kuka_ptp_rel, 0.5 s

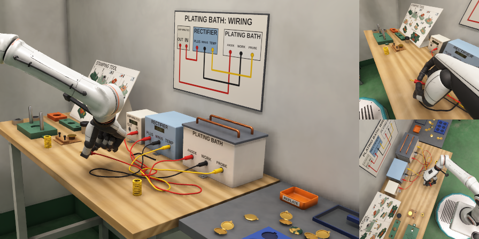R joints 37 18 101 17 92 -107, 516 -134 847, -24 35 -91, 82 57 0, 0, tips 24 52 154, 27 78 156, 9 64 89, -14 61 80, -31 59 72. Torso joints 318. Base. Camera -62 -1312 1323, 61 75 -26, 78 -62 2

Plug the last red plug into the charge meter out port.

PTP_REL {A1 -4.86, A2 -11.32, A3 13.04, A4 14.10, A5 -16.54, A6 21.92}
SET_thumb({thumb_x 0.8, thumb_y 6.2, thumb_z -4.1})
SET_index({index_x 1.4, index_y -5.1, index_z -4.1})
